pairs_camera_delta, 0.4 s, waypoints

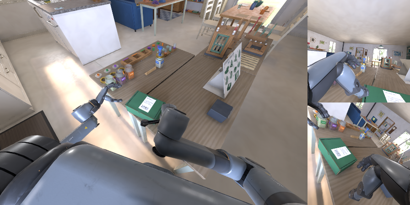R 54 83 508, 0 59 81, 14 -80 58, 73, tips 17 2 123, 28 91 125, 6 91 125, -17 91 121. L -213 -59 636, 79 -4 61, 11 99 -8, 73, tips 16 -2 124, 28 -91 125, 6 -92 125, -17 -91 121. Base. Head 18 54. Camera 1484, 0 -59 -81

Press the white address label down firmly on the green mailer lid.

R: position x=+3 y=+1 z=-2 rotation rx=-0.4 ry=+0.3 rz=-0.2 grip=-1 thumb thumb_x=+0 thumb_y=+1 thumb_z=+0 index index_x=+0 index_y=+0 index_z=+0 middle middle_x=+0 middle_y=+0 middle_z=+0 ring ring_x=+0 ring_y=+0 ring_z=+0 | L: position x=+0 y=+0 z=+1 grip=-1 thumb thumb_x=-1 thumb_y=+0 thumb_z=+0 index index_x=+0 index_y=+0 index_z=+0 middle middle_x=+0 middle_y=+1 middle_z=+0 ring ring_x=+0 ring_y=+0 ring_z=+0 | base forward=+0 left=+0 turn_left=+0.0
